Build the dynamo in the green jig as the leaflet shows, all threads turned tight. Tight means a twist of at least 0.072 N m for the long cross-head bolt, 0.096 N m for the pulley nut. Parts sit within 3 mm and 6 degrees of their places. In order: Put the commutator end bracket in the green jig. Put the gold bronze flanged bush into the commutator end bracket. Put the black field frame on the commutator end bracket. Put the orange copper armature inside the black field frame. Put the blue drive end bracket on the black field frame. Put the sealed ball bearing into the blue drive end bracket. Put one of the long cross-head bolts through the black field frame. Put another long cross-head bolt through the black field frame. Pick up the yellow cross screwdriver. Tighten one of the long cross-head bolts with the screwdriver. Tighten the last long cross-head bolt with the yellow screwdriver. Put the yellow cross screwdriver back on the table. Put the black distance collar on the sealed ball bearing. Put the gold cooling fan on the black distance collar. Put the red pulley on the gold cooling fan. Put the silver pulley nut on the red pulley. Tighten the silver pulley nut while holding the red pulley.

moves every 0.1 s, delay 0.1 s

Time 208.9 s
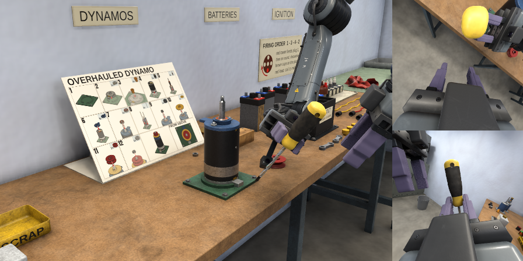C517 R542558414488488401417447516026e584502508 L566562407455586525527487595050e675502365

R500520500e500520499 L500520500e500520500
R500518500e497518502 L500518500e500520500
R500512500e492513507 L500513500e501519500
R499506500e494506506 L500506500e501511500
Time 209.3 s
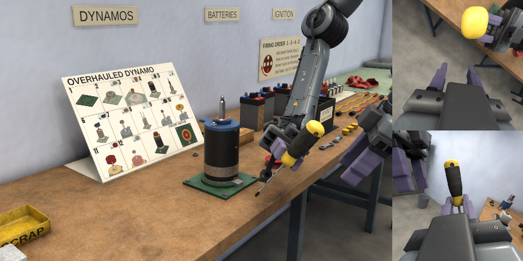C517 R542565414488488401417447516026e583508509 L567569407455586524527487595050e675509365

hold
R500500500
hold
hold
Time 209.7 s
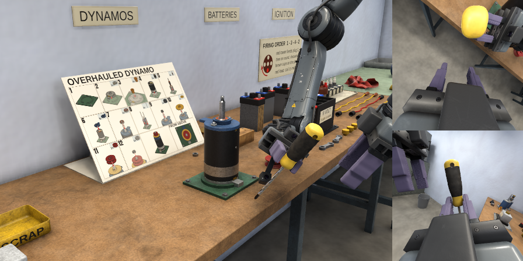C517 R542566414488488401417447516026e581510510 L567570407455586524527487595050e676511365

R498502504503504498500
R497506508506508495500
R496510514509511492500e489485533
R496512517512514489500e494485541
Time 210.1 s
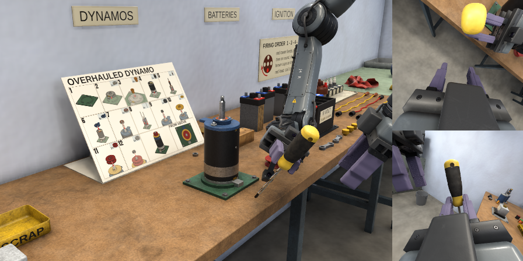C517 R541568418477497403415451521026e578505519 L566570407455586525527487595050e676511365

R495513519514516488500e499486541
R495514520514516487500e501487534
R496514521514515486500
R497513521514515486500
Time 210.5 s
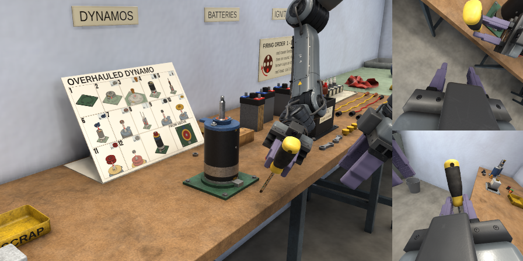C517 R539574425459520411413461531026e577501531 L567570407455586525527487595050e676512365

R497514522514515485500
R497514522514514484500
R498514522513514484500
R498514523513513483500
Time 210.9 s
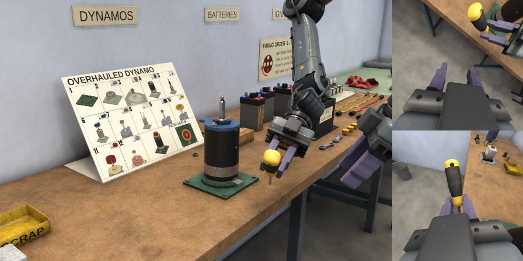C517 R538580435449549429414473543026e576496540 L567570407455586525527487595050e676511365

R499515523513513482500e493487506
R499514523513512482500
R500514523512511482500
R501514524512511481500
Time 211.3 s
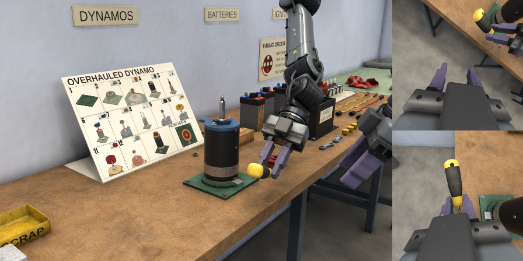C517 R537587446456577454419487557026e574490543 L566570407455586524527487595050e676511365

R502514524512510480500
R502516522511509480500
R502523516507507485500e493503486
R502528508504504492500
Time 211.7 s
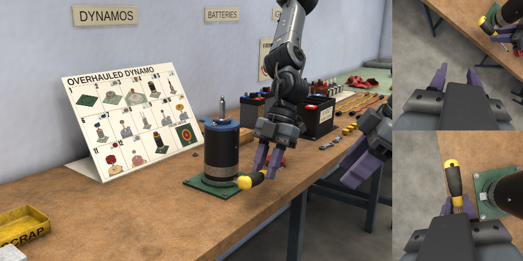C517 R537595456473592472425499566026e571490539 L566570407455586524527487595050e676511365

R502524503502501496500
R501516500500500499500
R500510500
R500507501
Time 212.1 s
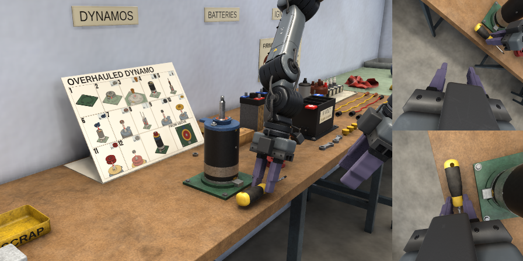C517 R538603456475593473426500567026e572493536 L566570407455586524527487595050e676511365

hold
R500501500
hold
hold
R500500500
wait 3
R500500500500500500515
hold
hold
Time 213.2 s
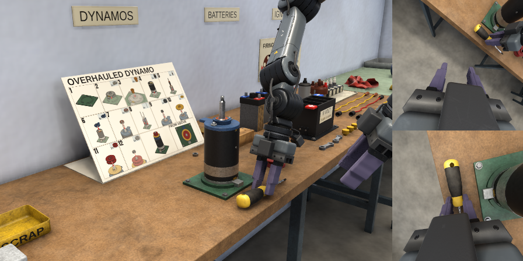C517 R538603457475593473426500567026e572494535 L566570407455586524527487595050e676511365

hold
hold
hold
R500497500
R500489500
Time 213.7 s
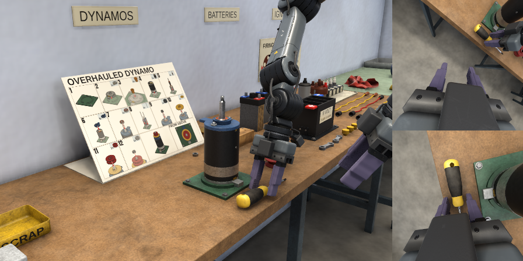C517 R538603457475593473426500567041e572494535 L566570407455586525527487595050e676511365

R499480500
R499475500
R500469500
R500460500e493481513
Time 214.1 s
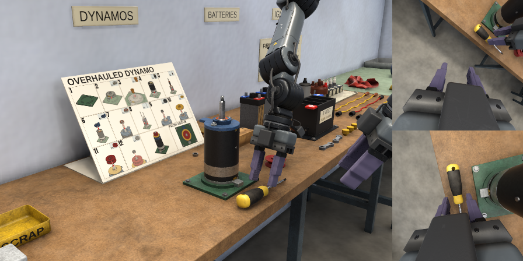C517 R538594457475593473426500567041e571489540 L566570407455586525527487595050e676511365

R500454501e492478513
R498450502500501500500e494479513
R497452508500504500500e497479515
R493457519500508500500e501479519
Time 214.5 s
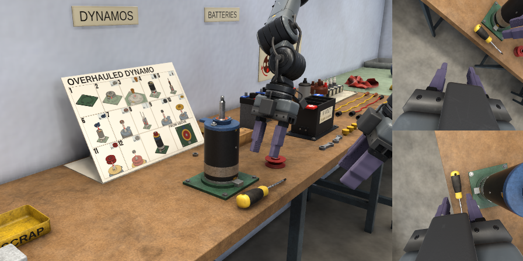C517 R538576457475593473426500568041e569482545 L566570407455586525527487595050e676511365

R489466530500512500500e506481523
R487480537499516500500e511486524
R486492539499517500500
R485498540499517501500
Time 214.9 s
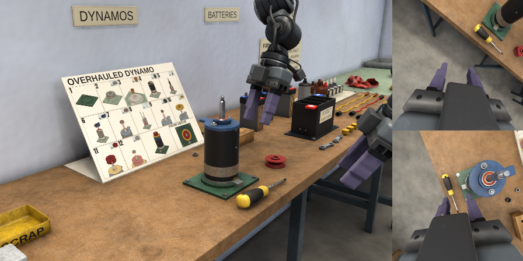C517 R533561469470593477439500580041e571474555 L566570407455586525527487595050e676511365

R485499540500518501500
R486500541500518501500
R485500541500517502500
R486501542500517501500e513493514
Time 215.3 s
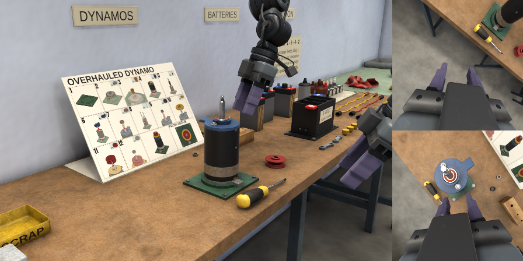C517 R526560489463592487466500594041e580471565 L566570407455586525527487595050e676511365

R486500541499518501500e511491512
R485500541500518502500
R486504541500517501500
R487513540500517501500
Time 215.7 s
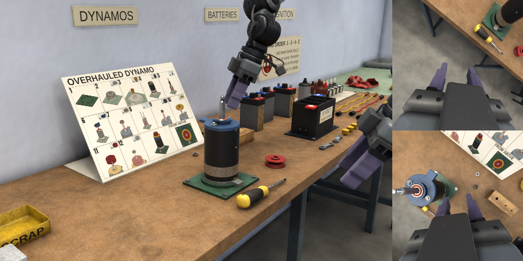C517 R519561507459591497492500600041e585468570 L566570407455586525527487595050e676511365

R488524536500515501500
R492536526500511501500
R495544516500507501500e497516491
R498545507e494517487
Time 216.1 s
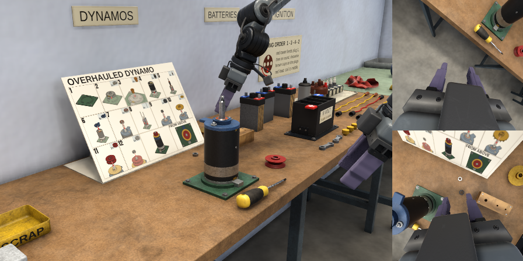C517 R514573521458591505513500599041e586473569 L566570407455586524527487595050e676511365

R499540502500501500500
R501530500
R501519499
R500511500501500501500
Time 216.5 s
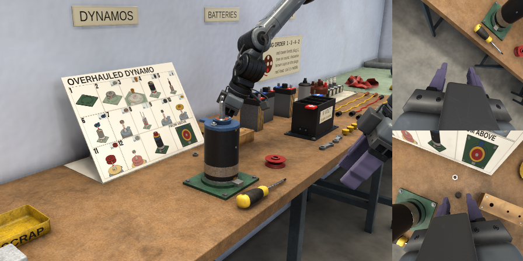C517 R514589522459591506515500599041e584480564 L567570407455586524527487595050e676511365

R499506500
R500503500500500500500
hold
hold
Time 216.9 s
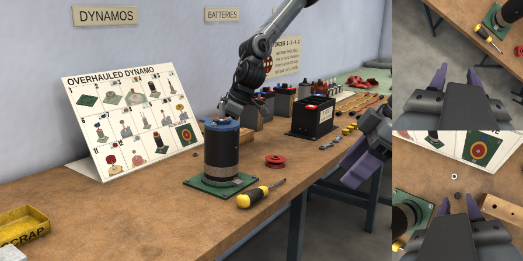C517 R514591522458591506515500599041e584481563 L566570407455586524527487595050e676511365

R496507500
R492515500
R490519499
R491519500
